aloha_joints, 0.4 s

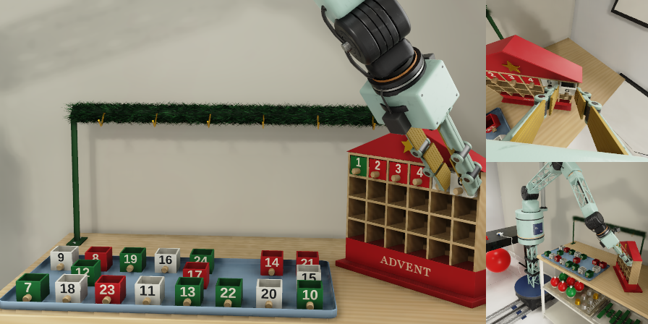R joints 13 63 77 72 35 66, 1112 -63 228, 50 44 -74, 66 -75 0, 44. Torso joints 341. Base. Camera 796 -1362 448, -4 99 -15, 100 4 1
[0.228, 1.092, 1.347, 1.249, 0.610, 1.156, 0.25, 0.341, 0.000, 0.000, 0.000]

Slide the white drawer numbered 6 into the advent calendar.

[0.232, 1.089, 1.355, 1.254, 0.611, 1.146, 0.31, 0.341, 0.000, 0.000, 0.000]
